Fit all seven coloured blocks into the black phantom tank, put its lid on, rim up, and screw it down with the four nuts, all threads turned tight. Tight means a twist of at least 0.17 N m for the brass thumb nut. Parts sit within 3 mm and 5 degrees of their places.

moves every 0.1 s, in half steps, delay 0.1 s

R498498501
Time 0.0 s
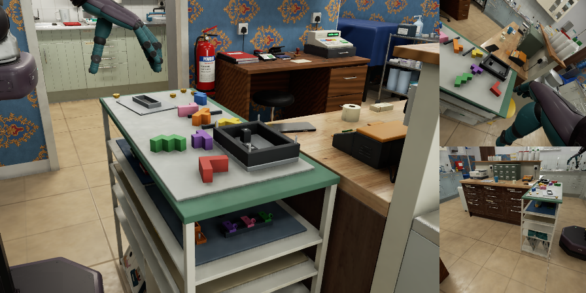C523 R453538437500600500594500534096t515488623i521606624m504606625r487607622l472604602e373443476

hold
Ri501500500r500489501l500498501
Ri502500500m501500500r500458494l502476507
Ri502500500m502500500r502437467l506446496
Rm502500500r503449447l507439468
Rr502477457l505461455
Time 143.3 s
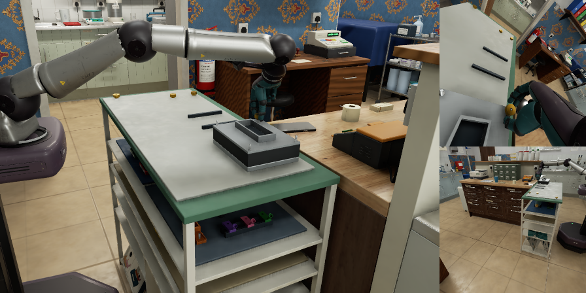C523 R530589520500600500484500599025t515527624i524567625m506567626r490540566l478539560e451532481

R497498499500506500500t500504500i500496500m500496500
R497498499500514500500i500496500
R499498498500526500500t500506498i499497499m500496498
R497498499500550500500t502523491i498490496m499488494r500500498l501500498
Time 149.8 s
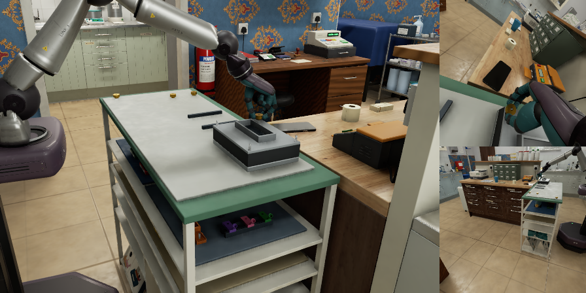C523 R529590520499600501600501503016t515532624i524563625m506563624r490542556l478542551e420505516

R499496503497620499500t503514496i498491497m500495498
R498496501496620500500t503513496
R501496502496620500500m500496498
R501498502496620500500
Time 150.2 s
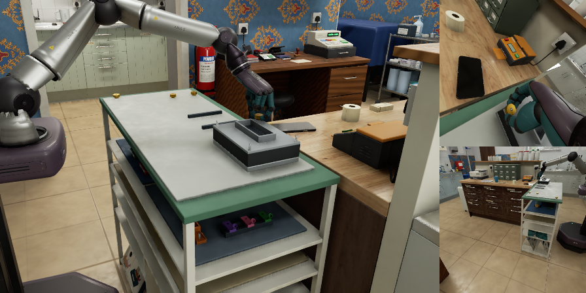C523 R529589520500600502577501436017t515531624i524563625m506563625r490542556l478542551e420524537

R500498500497614499500m500495498
R500498500498604501500t504516495i498491497m500494498
R497498499499578503500t504518494i498490497m500493497
R497498499499542503500i498489497m500492497
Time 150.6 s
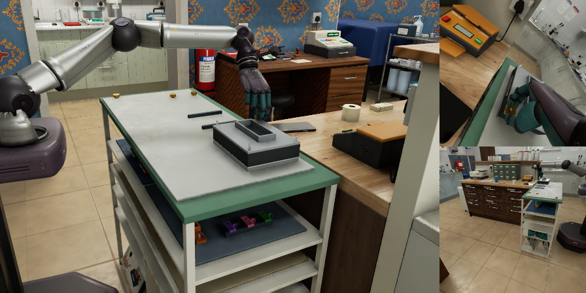C523 R530589520501600500520500402017t514531624i524562625m506564625r490542556l478542551e435540533

R496498497501496502500t502509498i499495499m500496499
R497496499501454502500t500499500i500500499m500500501
R496496500500418500500t500498500i500502500m500502500
R495496498500394500500t500496500i500504500m500504500
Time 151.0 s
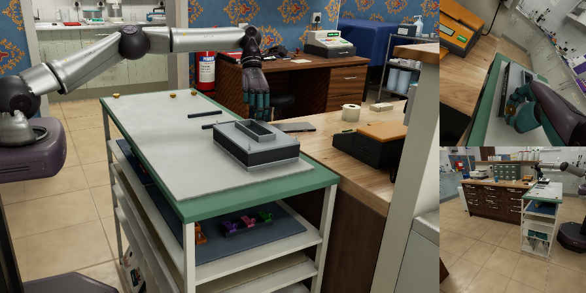C523 R530589520500600501525501403019t514530624i524564625m506564626r490542556l478542551e430536536

R495496498500382500500t500495500i500506500m500506499r500499502l500499501e416400510
R495498496497376499500m500505500r500497503l500500503
R495500496499374498500t501497500m500502500r500498506l500499504
R497502495499374498500r500499504l501497504
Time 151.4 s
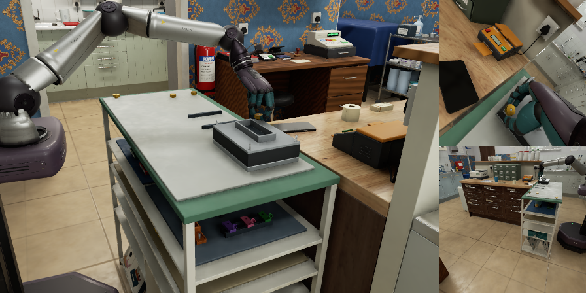C523 R530589520499600501582501442030t514525624i524569625m506570625r490540558l478541553e418517533

R498500496501376497500r500500503l501498505
R499498498501378497500r500500502
R498494501501378497500r500500502
R500492500501378497500m501500500r500500502l500500502
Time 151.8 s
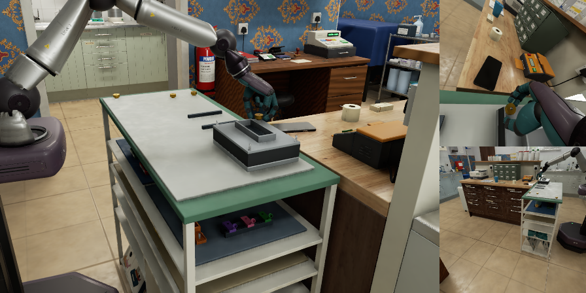C523 R529590520498600500599502513031t515524624i524570625m506570625r490540563l479539558e423502505

R501490497503376496500r500500502e564520355
R503492496505374497500r500500502e572548383
R503492496505374497500
R503496496504374500500
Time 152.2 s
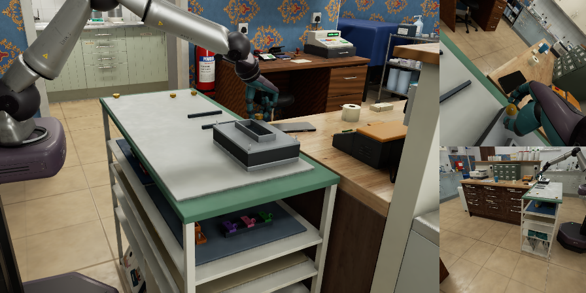C523 R529589520499600498564502577031t515524624i524570625m507570625r490540565l478539560e434508484

R501496497504378500500
R500498496503390501500
R499500494503414501500
R497500495503448501500
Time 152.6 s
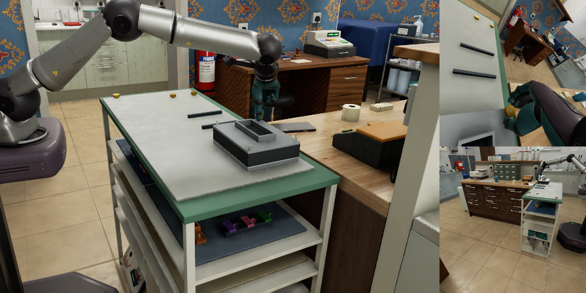C523 R530589520501600499499501600031t515524624i524570625m507570625r490540566l478539560e448527480

hold
hold
hold
hold
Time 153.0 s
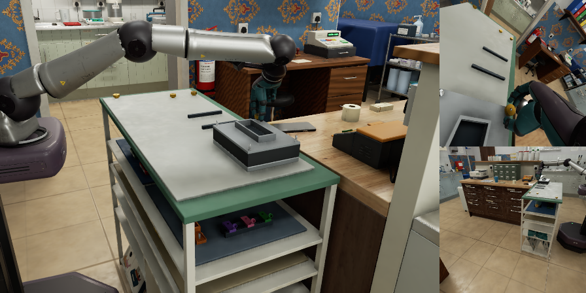C523 R530589520500600500484500599031t515524624i524570625m507570625r490540566l478539560e451532481

R498500501
hold
Rt500511500i500488500m500489500
hold
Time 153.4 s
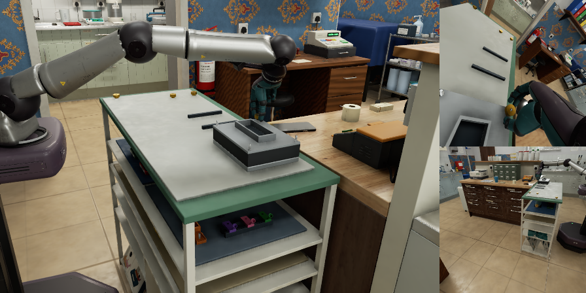C523 R530589520500600500484500599027t515526624i524568626m507568625r490540566l478539560e451533481

Rt500511500i499489500m500489500
Rt501510497i498497498m499498498l501500499
R497500499t503527488i497489494m499490493r500500498l501500497
Rt505541477i496481490m498483488r500500497
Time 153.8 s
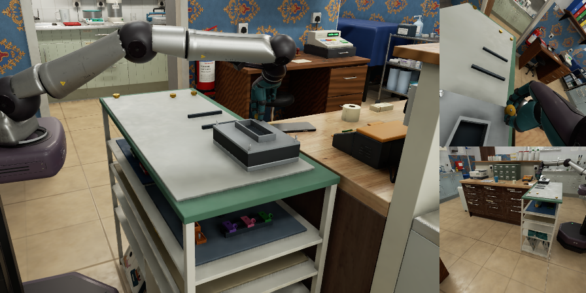C523 R530589520500600500484500599017t515531624i524562625m506563625r490540565l479539559e451533481

R498498501500518500500t506541478i497480491m499481490l501500497
R498496501500548500500t506541477i497477490m499480490r500500497l501500497
R497496504500580500500t505541478r500500497
R497496504500606500500i495478491l500500498
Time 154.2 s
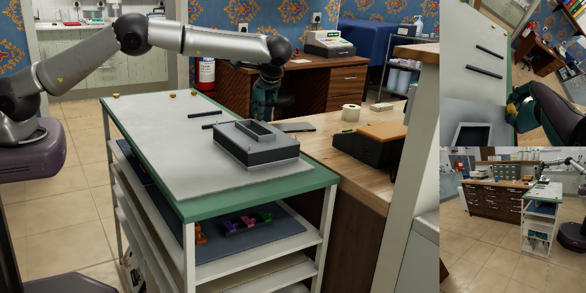C523 R530590519499600500515500599008t513534623i530560624m501553621r490540561l480539555e446523479

R494496506500622500500i491478491m504490496r500500497l500500498
R494496506499630498500e408398562
R497496506499630498500i490476489r500501497l500501498e415422595
R497498506499626498500
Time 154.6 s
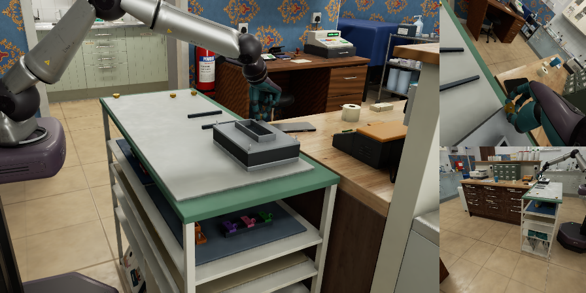C523 R530590519499600499574501567009t513535623i530562625m504555623r491540558l479539553e431505487

R498498508501620497500t509538478i490474487m501489494
R498498508501618497500r499501499l500501499
R499498507499616498500
R502496508499620498500i492470486m501492496r499501499l500501499
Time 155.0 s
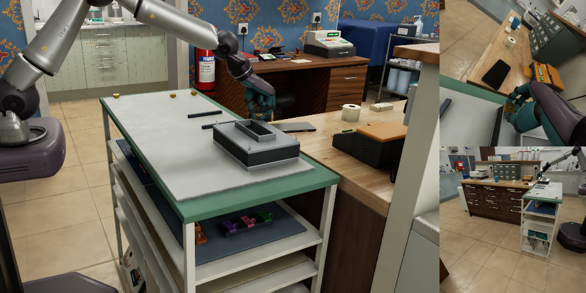C523 R529590519498600501600502502010t516534623i524565626m505553621r490541557l479541552e421504512

R502494508496622497500m501494497r500502499l500501499
R503494510495618496500e496616634
R502494508496604497500e514612593
R504494507496586497500e529594553
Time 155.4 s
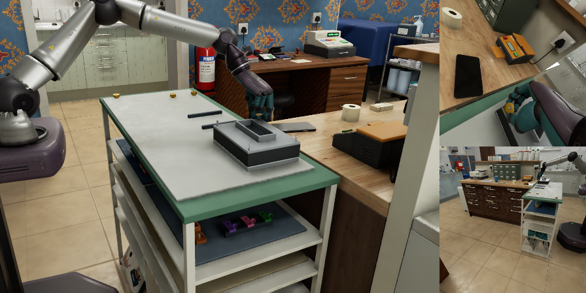C523 R529590519499600501577501437010t512534623i526563625m505556622r490543556l478542551e419521536

R503494505499570498500
R504494503499560498500
R503494501500552500500t514538478m500488495
R503494501500550500500
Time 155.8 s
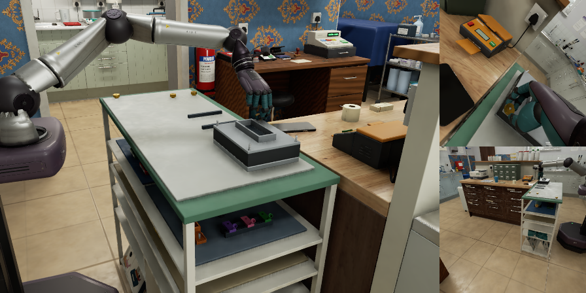C523 R529590520500600500547500412009t508535622i527562625m506557623r490543556l478542551e425532538

R503494501500548500500t517538478
R503496501500548500500
R502496499500548500500i493471485
R502496499500548500500
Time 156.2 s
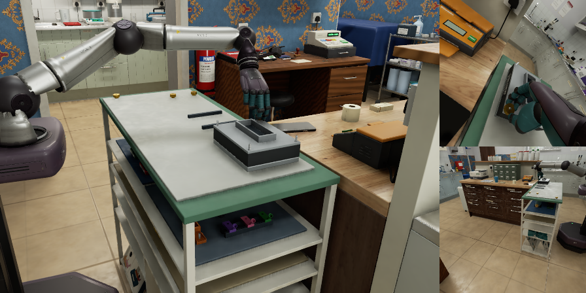C523 R529590520500600500520500402010t509535622i526562625m506557623r490543556l478542551e433539534

R504496498500546500500t517539478
R504496498502536499500
Rt518539477i497472486m499490495
hold
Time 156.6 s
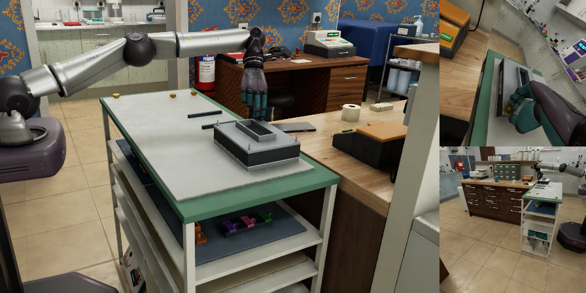C523 R529590520500600500498500400010t509535622i522563625m506556623r490543556l478542551e441545527

R502496499
hold
Rt518538480i497474488m500491496
R503496496500500500500t509518494i498487496m500496498
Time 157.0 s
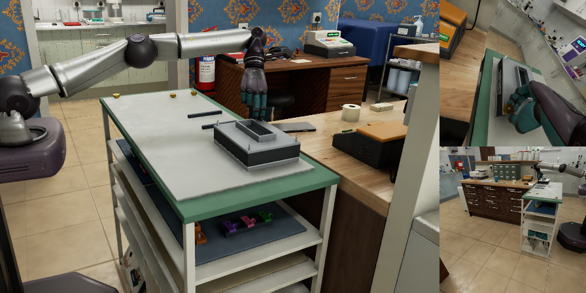C523 R529590520500600500497500400010t509535622i522563625m506556623r490543556l478542551e441545526

Rt500499500i501500500m500501500
Rt500498500i501502500m500503500
Rt500497499i501504500m500504500
Rt503490500i500511500m500512501r500498502l500499501
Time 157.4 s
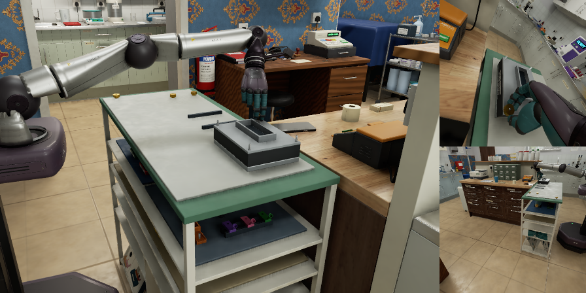C523 R530589520500600500497500400017t508531623i522565625m506560623r490543556l478542551e442545526

R499498498t506489501i501509500m500513501r500498506l501498505
Rt507491502i501503500m501512502r500500505l500498504
Rt504497501m501504501r500499503l501498504
R497498499500482500500t502501501m500500501r500500502l500499504
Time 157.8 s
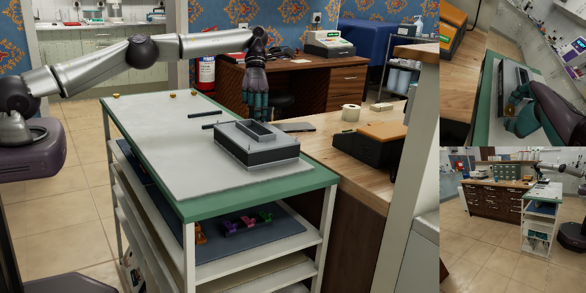C523 R530589520500600500497500400038t515520624i524572626m506573625r490541561l478539555e442546525

R497498499500458500500m500498500r500500502
R496496497500434500500r500500502l500501503
R496494497500412500500t500501500r500500502l501500502e406426565
R496494497500392500500r500500502
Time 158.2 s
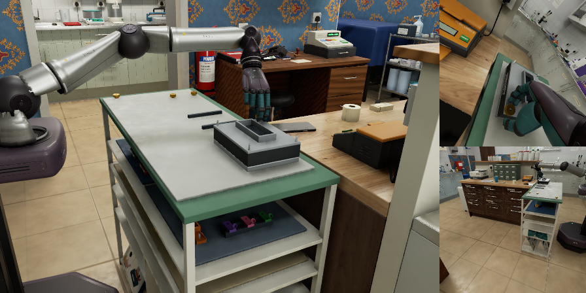C523 R530589520499600501530501405035t515522625i524571626m506572625r490541564l479539559e431536535

R496496497499380498500r500500502
R496500497499378498500
R498500496498386496500
R498500496500404496500
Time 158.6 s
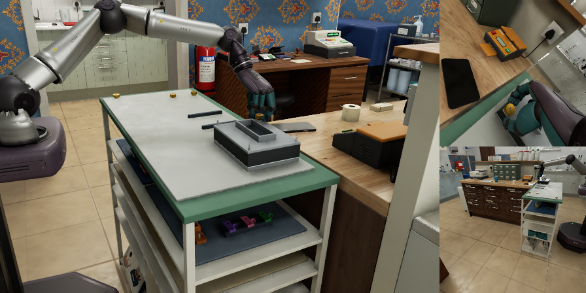C523 R530589520499600500585501448034t515522625i524571626m506571625r490541565l479539560e419518534

R499498498500438496500
R497496499
hold
hold
